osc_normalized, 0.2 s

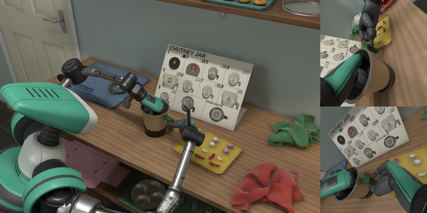R 637 -36 93, -35 85 -41, 93 25 -28, 9, tips 15 30 124, 15 63 125, 6 45 63, -10 43 56, -22 42 51. L 598 54 53, 9 13 -99, -79 61 0, 17, tips 16 -24 124, 15 -68 125, 7 -45 63, -10 -42 56, -22 -42 51. Base. Camera 160 -889 878, 36 73 -58, 90 -44 0

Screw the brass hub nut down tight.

[0.000, 0.000, 0.000, 0.000, 0.000, 0.000, 1.00, 0.000, 0.000, 0.000, 0.000, 0.000, 0.000, 0.000, 0.000, 0.000, 0.000, 0.000, 0.000, 0.000, 0.000, 0.000, 0.001, -0.004, 0.000, -0.003, -0.003, -0.455, 0.96, -0.007, -0.001, 0.004, 0.000, 0.000, 0.000, 0.000, 0.000, 0.000, 0.001, -0.005, -0.006, 0.000, 0.000, 0.000, 0.000, 0.000, 0.000]
